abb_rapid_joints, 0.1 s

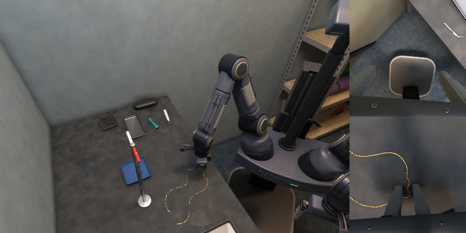R joints 21 11 -14 127 -25 34 52, 289 -379 20, 0 0 -100, -91 -41 0, 18. L joints -26 26 0 93 -19 71 34, 439 78 181, 0 0 -100, 0 -100 0, 110. Torso joints 447. Base. Camera 903 -229 964, -66 -30 -69, -41 91 0
T_ROB_R: MoveAbsJ [20.9,10.6,-13.9,126.8,-25.4,33.9,51.6], vmax, fine, tool0;
T_ROB_R: g_MoveTo 18.0;
T_ROB_L: MoveAbsJ [-26.3,26.0,-0.1,93.1,-18.9,71.2,34.0], vmax, fine, tool0;
T_ROB_L: g_MoveTo 110.0;
Set_torso [447.2];
Set_base [0.0,0.0,0.0];

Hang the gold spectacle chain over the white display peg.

T_ROB_R: MoveAbsJ [21.5,11.7,-13.8,126.8,-25.6,32.8,49.6], vmax, fine, tool0;
Set_base [0.1,0.1,0.0];
